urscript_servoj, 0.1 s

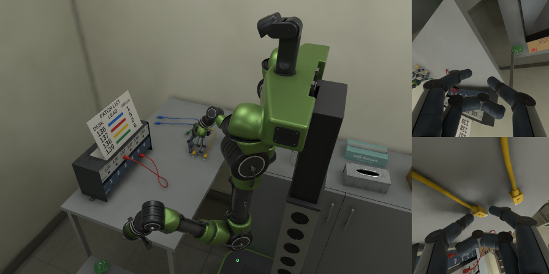R joints 26 -2 113 34 -81 -168, 479 -256 922, 3 63 -78, -94 28 19, 4, tips 0 -20 145, 12 23 147, -12 -21 97. L joints 38 -5 135 17 -92 -140, 431 343 1019, 35 -50 -79, 57 78 -24, 5, tips 0 21 146, 12 -23 146, -12 22 97. Torso joints 658. Base. Camera -89 918 1998, 31 -74 -60, -92 -39 0
servoj([0.4510, -0.0330, 1.9651, 0.5902, -1.4142, -2.9397]) # right
rq_move(246) # right
set_thumb([0.000, -0.020, 0.145]) # right
set_index([0.012, 0.023, 0.147]) # right
set_middle([-0.012, -0.021, 0.097]) # right
servoj([0.6620, -0.0891, 2.3557, 0.3049, -1.6139, -2.4515]) # left
rq_move(245) # left
set_thumb([0.000, 0.021, 0.146]) # left
set_index([0.012, -0.023, 0.146]) # left
set_middle([-0.012, 0.022, 0.097]) # left
set_torso([0.658])
set_base([0.000, 0.000, 0.0000])

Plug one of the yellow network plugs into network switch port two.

servoj([0.4502, -0.0356, 1.9566, 0.5895, -1.4037, -2.9459]) # right
set_thumb([0.000, -0.021, 0.145]) # right
servoj([0.6611, -0.0889, 2.3558, 0.3042, -1.6140, -2.4510]) # left
rq_move(246) # left
set_index([0.012, -0.024, 0.146]) # left
set_middle([-0.012, 0.022, 0.098]) # left
set_base([0.000, 0.000, 0.0001])
